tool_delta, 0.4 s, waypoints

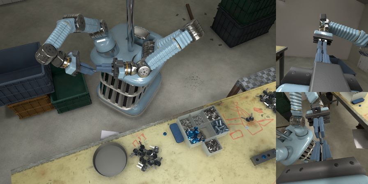R -219 902 680, 73 68 12, 16 0 -99, 10. L -179 884 686, -96 -23 -15, -16 0 99, 5. Camera 1028, 1 85 53, 100 -1 0

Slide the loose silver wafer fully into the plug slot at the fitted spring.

R501500500500500500495 L501501501500500500501
